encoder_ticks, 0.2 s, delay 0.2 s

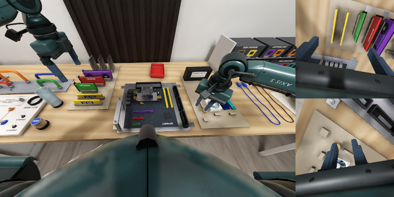R joints 83 65 -85 123 -93 90 -82, 375 -254 55, 1 0 -100, 63 77 1, 30. L joints 108 59 -92 96 101 -102 -50, 460 318 192, 0 0 -100, 100 3 0, 110. Torso joints 283. Base. Head 0 50. Camera 106 0 427, 64 0 -77, 0 -100 0
2996,2783,1077,3452,984,3072,1114,30,3273,2718,1005,3142,3196,884,1477,110,283,0,0,2048,2047,2616

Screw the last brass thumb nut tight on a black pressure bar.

2983,2835,1073,3450,978,3061,948,30,3273,2717,1005,3142,3196,884,1477,110,283,0,0,2048,2047,2616
